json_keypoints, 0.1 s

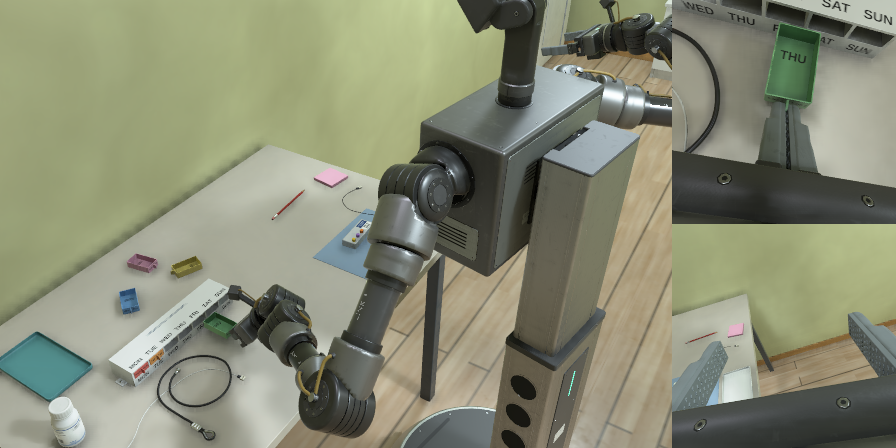R 244 -533 470, 94 3 -34, 4 -100 1, 110. L 426 432 35, 68 12 -73, 17 -99 0, 1. Base. Camera -536 1052 1136, 58 -57 -59, -72 -70 -3
{"right": {"points": [131.2, -537.0, 509.7, 241.8, -468.4, 468.7, 246.5, -598.3, 470.3]}, "left": {"points": [344.4, 418.2, 121.8, 427.5, 422.0, 34.7, 423.9, 442.5, 34.7]}, "base": [0.0, 0.0, 0.000]}

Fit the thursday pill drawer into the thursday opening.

{"right": {"points": [131.3, -537.3, 509.7, 241.9, -468.8, 468.6, 246.5, -598.7, 470.1]}, "left": {"points": [338.2, 459.4, 121.9, 421.1, 463.5, 34.7, 417.7, 483.2, 34.6]}, "base": [0.2, 0.0, 0.000]}
